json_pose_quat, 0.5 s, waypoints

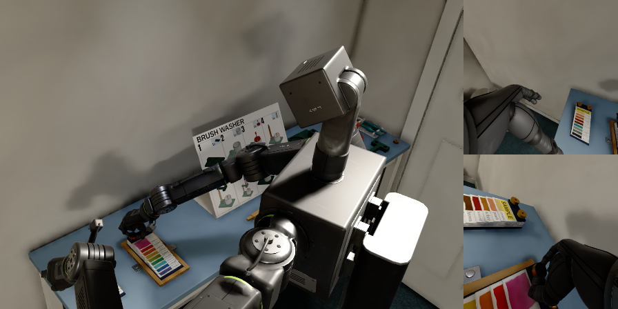R 617 -55 42, 0 0 -100, 96 26 1, 10, tips 15 23 91, 14 54 92, 5 37 59, -8 35 52, -18 34 47. L 461 303 331, 17 -56 -81, -84 -51 18, 81, tips 12 11 103, 20 -89 104, 5 -90 106, -8 -34 55, -18 -33 50. Base. Camera -125 761 1157, 37 -72 -58, -86 -51 8
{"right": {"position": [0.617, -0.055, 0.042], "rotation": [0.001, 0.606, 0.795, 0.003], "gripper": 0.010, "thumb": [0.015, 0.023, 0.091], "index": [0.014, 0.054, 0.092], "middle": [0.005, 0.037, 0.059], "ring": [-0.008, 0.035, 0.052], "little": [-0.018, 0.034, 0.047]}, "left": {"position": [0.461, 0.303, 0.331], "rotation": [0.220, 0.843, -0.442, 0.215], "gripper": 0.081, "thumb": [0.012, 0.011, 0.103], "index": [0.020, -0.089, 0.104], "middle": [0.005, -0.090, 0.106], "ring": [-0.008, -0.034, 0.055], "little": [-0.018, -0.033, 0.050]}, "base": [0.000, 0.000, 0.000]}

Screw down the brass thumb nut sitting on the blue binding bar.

{"right": {"position": [0.617, -0.054, 0.042], "rotation": [0.001, 0.607, 0.795, 0.002], "gripper": 0.013, "thumb": [0.004, 0.022, 0.091], "index": [0.026, 0.055, 0.092], "middle": [0.005, 0.037, 0.058], "ring": [-0.008, 0.035, 0.051], "little": [-0.018, 0.034, 0.046]}, "left": {"thumb": [0.012, 0.010, 0.103], "index": [0.020, -0.089, 0.105]}}
